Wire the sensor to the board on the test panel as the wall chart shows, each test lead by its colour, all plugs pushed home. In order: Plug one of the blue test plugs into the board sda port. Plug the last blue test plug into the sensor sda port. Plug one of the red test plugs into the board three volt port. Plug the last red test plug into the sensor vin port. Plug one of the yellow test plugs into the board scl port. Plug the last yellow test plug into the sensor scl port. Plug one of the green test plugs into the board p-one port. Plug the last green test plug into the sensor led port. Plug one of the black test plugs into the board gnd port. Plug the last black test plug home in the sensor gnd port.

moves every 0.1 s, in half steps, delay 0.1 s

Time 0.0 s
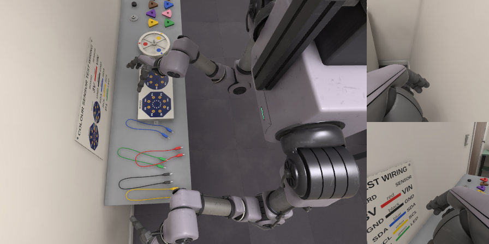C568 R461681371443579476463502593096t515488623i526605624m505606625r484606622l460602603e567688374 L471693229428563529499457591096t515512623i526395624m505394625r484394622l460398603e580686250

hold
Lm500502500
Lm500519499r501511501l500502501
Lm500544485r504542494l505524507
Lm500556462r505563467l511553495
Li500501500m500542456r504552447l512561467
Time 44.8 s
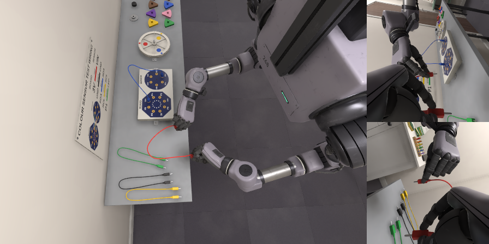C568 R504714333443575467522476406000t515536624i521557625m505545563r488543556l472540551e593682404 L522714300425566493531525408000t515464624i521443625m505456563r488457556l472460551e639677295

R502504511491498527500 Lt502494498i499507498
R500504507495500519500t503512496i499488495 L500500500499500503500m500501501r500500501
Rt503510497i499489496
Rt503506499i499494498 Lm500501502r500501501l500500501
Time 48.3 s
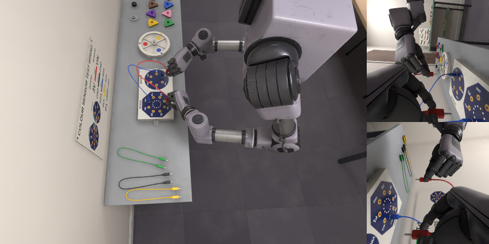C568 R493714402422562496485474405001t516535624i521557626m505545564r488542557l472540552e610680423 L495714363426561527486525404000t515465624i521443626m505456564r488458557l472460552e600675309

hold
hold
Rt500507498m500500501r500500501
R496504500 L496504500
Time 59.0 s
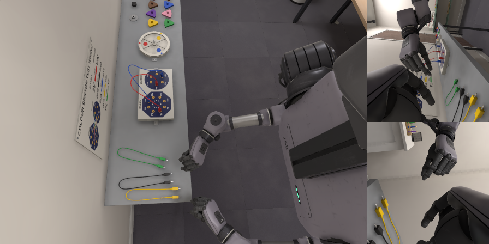C568 R511719294425561477505470405010t515529624i522564625m505544574r489540566l473538559e619678338 L521719252422561514506530405011t515471624i522435625m505457574r489460566l473462559e633673222

hold
hold
R497500499501500495500 L497500502500500496500
R495500499503500489500 L492500502500500488500
R488498496504500479500 L484498505499500479500
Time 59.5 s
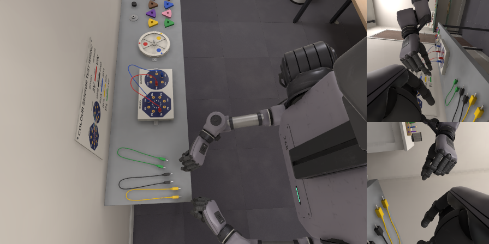C568 R511719293425562477505470405010t515529624i522564625m505544574r489540566l473538559e619678338 L521719252423562514507530405011t515471624i522435625m505457574r489460566l473462559e633673222

R486498492504502472500 L478496506498498471500
R483496492504502465500 L475496508500498465500
R482498494505502462500 L472498508499498463500
R481498495507502461500 L472498508499500461500
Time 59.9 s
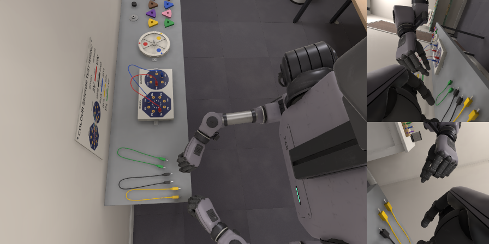C568 R509719292438576479499473404010t515529624i522564625m505544574r489540566l473538559e612680341 L518719253436576513513527405011t515471624i522435625m505457574r489460566l473462559e627677219

R480498494507502461500 L472498508499498461500
R481498493505502462500 L474500507499498461500
R481500493505502462500 L473500509499498461500
R480500494507502461500 L473498509499498461500
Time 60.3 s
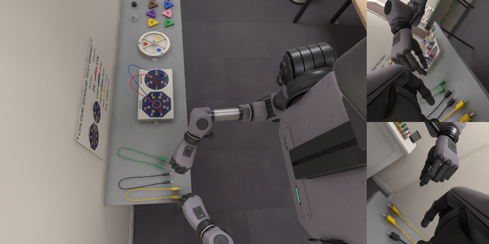C568 R505720291460590484490478403010t515529624i522564625m505544574r489540566l473538559e600684342 L513720255458590511521521405011t515471624i522435625m505457574r489460566l473462559e613683217

R479500492507502461500 L472498508498498462500
R481500493505502462500 L472500508499498461500
R480502491505502462500 L470504509499498461500
R479508492506502464500 L470510509499500463500
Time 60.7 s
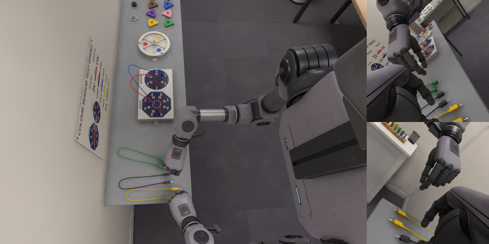C568 R503720290486598489484486402010t515529624i522564625m505544574r489540566l473538559e585687338 L509720256485598509528513405011t515471624i522435625m505457574r489460566l473462559e596687219

R480520494507502461500 L473522509498500462500
R480536494507502461500 L473540509499498461500
R480548494506500464500 L473556509499498461500
R480554491506502464500 L472566508499498463500
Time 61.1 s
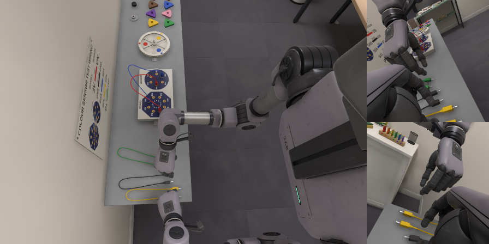C568 R499725288513599493480496402010t515529624i522564625m505544574r489540566l473538559e570687334 L504725258512599508531504405011t515471624i522435625m505457574r489460566l473462559e580688221

R480552491506502464500 L472568508499498463500
R480540494508502463500 L470556509499498463500
R480526494506502464500 L472540508499498463500
R481514493506502464500 L473524509497498464500
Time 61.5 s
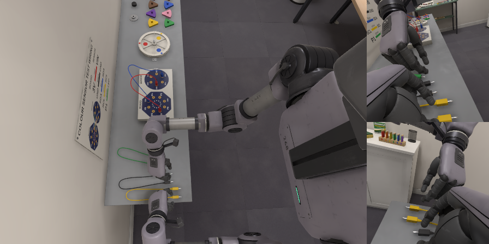C568 R496735287539592497479506402010t515529624i522564625m505544574r489540566l473538559e556685330 L499738260539592508531495405011t515471624i522435625m505457574r489460566l473462559e562685221

R482506494506502468500 L476512507497498469500
R488504496504502476500 L484504505498498478500
R492502498502502485500 L490502503500498484500
hold
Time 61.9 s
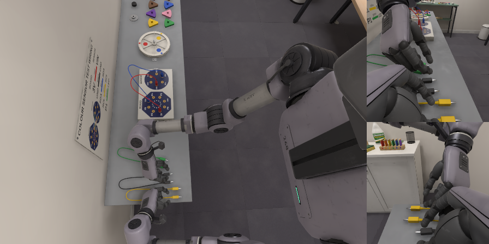C568 R493736286559581499480514403010t515529624i522564625m505544574r489540566l473538559e542680328 L495741261558581507530486406011t515471624i522435625m505457574r489460566l473462559e546679220

R500500500
R500500500500500500500 L500500500
hold
R500500500
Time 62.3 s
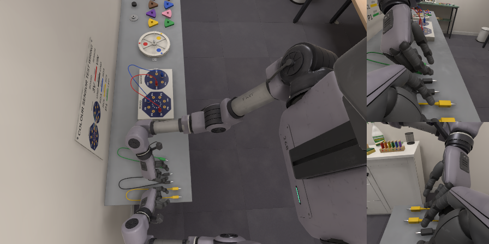C568 R493736286562579499480515403010t515529624i522564625m505544574r489540566l473538559e540679328 L495741262561579507530485406011t515471624i522435625m505457574r489460566l473462559e544678220

hold
hold
hold
R499502503
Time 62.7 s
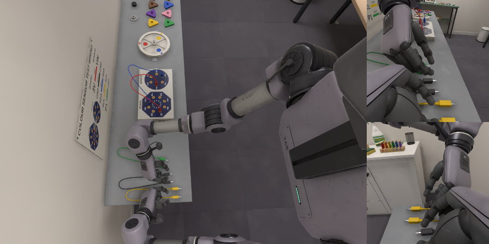C568 R494736286562579499480515403010t515529624i522564625m505544574r489540566l473538559e540679328 L495741262561579507530485406011t515471624i522435625m505457574r489460566l473462559e544678220

hold
L501500502
hold
hold
L510510501
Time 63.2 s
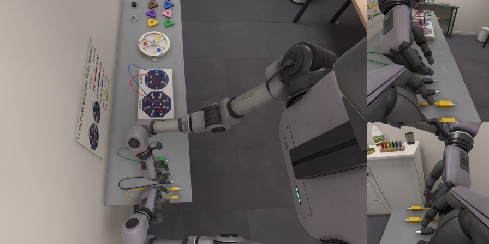C568 R493737286562579499480515403010t515529624i522564625m505544574r489540566l473538559e540679328 L495741262561579507530485406011t515471624i522435625m505457574r489460566l473462559e544678220

L523520503
L534528503
L537532503499500498500
L526530501
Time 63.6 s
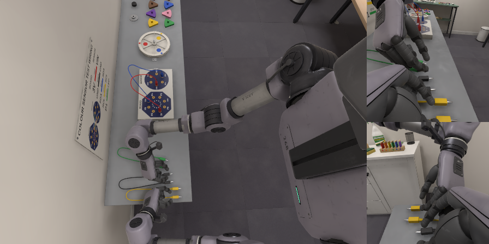C568 R493737286562579499480515403010t515529624i522564625m505544574r489540566l473538559e540679328 L499744262561579507530485406011t515471624i522435625m505457574r489460566l473462559e547679221

L513524502
L503518501
L500512500
L500506500
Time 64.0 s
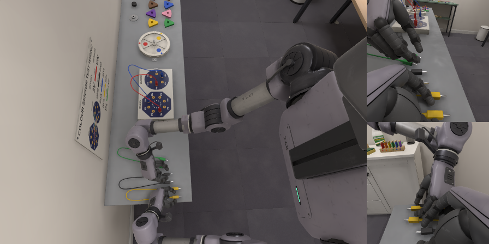C568 R493737286562579499480515403010t515529624i522564625m505544574r489540566l473538559e540679328 L502750263562578507530484406010t515471624i522435625m505457574r489460566l473462559e549680221

hold
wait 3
R500502500 Lt500497500i500503500
R500506500 Lt500496500i500504500
R500508500 Lt500496500i500504500
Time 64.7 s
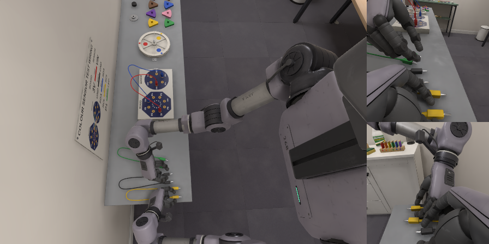C568 R493737286562579499480515403010t515529624i522564625m505544574r489540566l473538559e540679328 L502750263562579507530484406010t515471624i522436625m505457574r489460566l473462559e549680221

R500508500 Lt500496500i500505500
R500508500 Lt500496500i500505500
R500508500 Lt500496500i500505500
R500508500 Lt500496500i500505500
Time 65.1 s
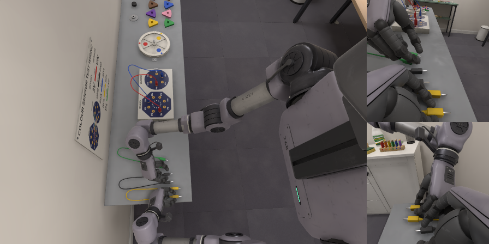C568 R493738286562579499480515403010t515529624i522564625m505544574r489540566l473538559e540679328 L502750263562579507530484406002t515466624i521441626m505457574r489460566l473462559e549680221

R500508500 L502500499t500496499i499505498
L502496499t501490496i499511495m500500497r500500497l500500498
R502502499 L501490497t502487495i499513494
R501500497 L498480489t502492497i500507497m500500497r500500497l500500498
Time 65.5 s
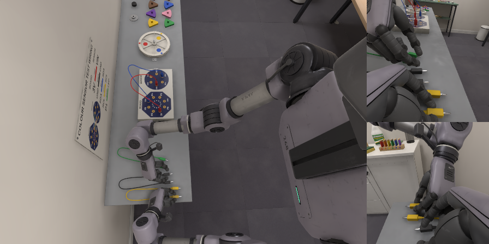C568 R493740286562579499480515403010t515529624i522564625m505544574r489540566l473538559e539678328 L502750262562579507530484406000t514465624i521443625m505457573r489460565l473462559e549680221

R500500493 L495474477t502494498i500505498m500500497r500500497l500500498
R501502478 L493472453m500500497l500500498
R500504462 L491476435t502495499m500500497r500500497l500500498
R501504443 L491482440m500500497r500499497l500500498
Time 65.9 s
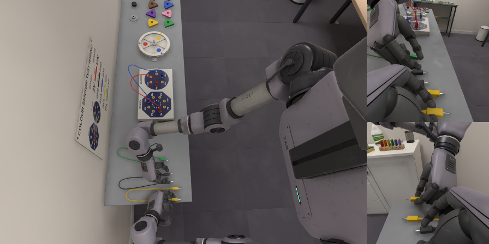C568 R494740284562579499480515403010t515529624i522564625m505544574r489540566l473538559e539678327 L502745258561579507530485406000t514465624i521443625m505456569r489460561l473462556e551681218

R503504435 L492488460
R504504449 L497494483m500500497l500499498
R504502467503498501500 Lm500499498r500499499
R501500483
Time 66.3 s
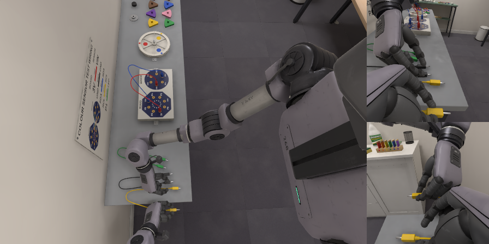C568 R494741273562579499480515403010t515529624i522564625m505544574r489540566l473538559e538677320 L500742249561579507530484406000t515465624i521443625m505456566r488459558l473462554e550681213

R499500494500500500500
hold
hold
hold
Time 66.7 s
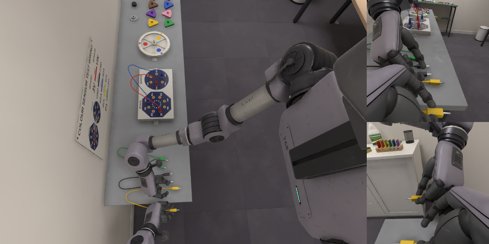C568 R494741271562579500481516403010t515529624i522564625m505544574r489540566l473538559e537677318 L500742249562579507530484406001t515465624i521443625m505456564r488458558l473461553e550681213

hold
hold
R498500501
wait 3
R513508502500502500500
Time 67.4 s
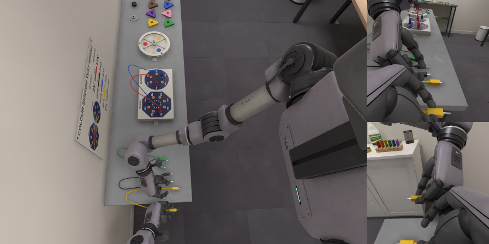C568 R494741271562579500481516403010t515529624i522564625m505544574r489540566l473538559e537677318 L500742249562579507530484406001t515465624i521443625m505456564r488458558l473461553e550681213

R525518503500504500500
R536528506500506500500
R536532506498506501500
R525530503
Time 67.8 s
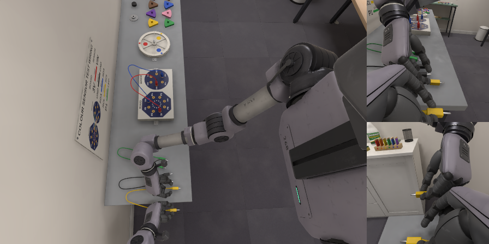C568 R499745271562579498478516404010t515529624i522564625m505544574r489540566l473538559e542679319 L500742249562579507530484406001t515465624i521443625m505456564r488458558l473461553e550681213

R513526502
R504520500
R500512500
R500506500
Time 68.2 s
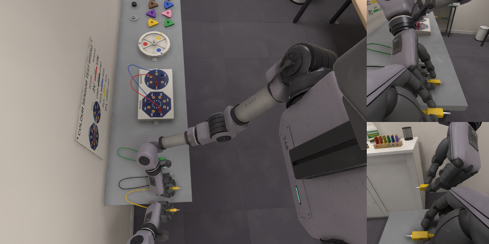C568 R502750272562579497477515404010t515529624i522564625m505544574r489540566l473538559e545680320 L500742249562579507530484406001t515465624i521443625m505456564r488458558l473461553e550681213

R500502500
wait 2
Rt500503500i500498500 L500496500
Rt500504500i499497500 L500494500
L500492500
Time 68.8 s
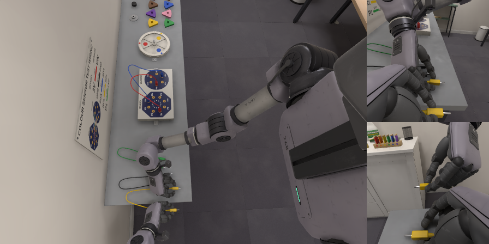C568 R502750272561579497477515404010t515529624i522564625m505544574r489540566l473538559e544680320 L500742249562579507530484406001t515465624i521443625m505456564r488458558l473461553e550681213

Rt500504500i500496500 L500492500
Rt500503500i500496500 L500490500
Rt500503500 L500492500
Rt500504500i500496500 L500492500
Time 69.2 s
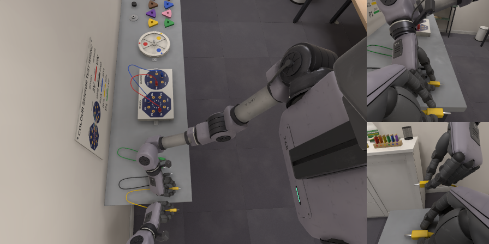C568 R502750272561579497477515404004t515533624i522560625m505544574r489540566l473538559e544680320 L500740249561579507530484406001t515465624i521443625m505456564r488458558l473461553e551681213

R500498500t500504500i500496500 L500488500
R502492499t500501500i500499500 L500474500501500502500
R502484499t501506498i500495498m500500499r500501499 L500458500500500504500
R500468500t501509497i499492497m500500497r500500497l500500497 L497434502500502512500
